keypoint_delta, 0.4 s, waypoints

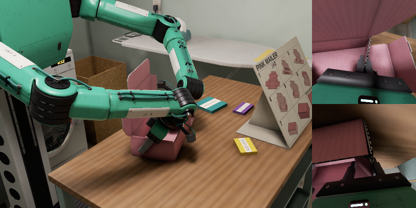R -61 595 910, -56 80 20, -32 1 -95, 50. L 2 615 1088, -45 82 35, 59 -2 80, 3. Base. Camera 633, -2 44 90, 100 5 0

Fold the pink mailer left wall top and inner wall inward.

R499502497498500494501500503 L501517503497499501492498493 B500500501
